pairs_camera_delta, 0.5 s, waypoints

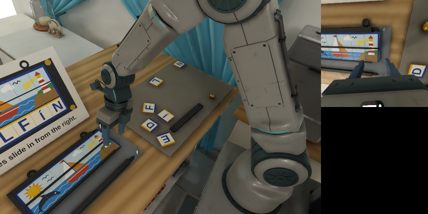R -149 90 703, -18 79 59, 50 -44 74, 62. Camera 626, 9 -71 -70

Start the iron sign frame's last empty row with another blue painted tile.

position x=+60 y=-31 z=+32 rotation rx=+9.2 ry=-32.1 rz=-32.6
